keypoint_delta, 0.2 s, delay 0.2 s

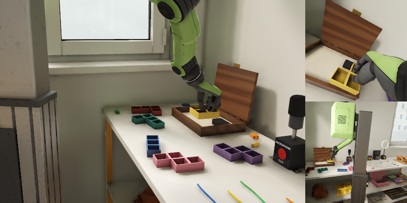R 204 323 1104, 1 99 15, 97 -4 23, 2, tips 15 38 124, 24 54 125, 7 55 125, -10 42 56. Base. Camera 1154, 0 25 97, 100 -2 0

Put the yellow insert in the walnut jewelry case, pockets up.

R506503498503500501494501499t502513496i498493497m499492496r500501500 B500500500
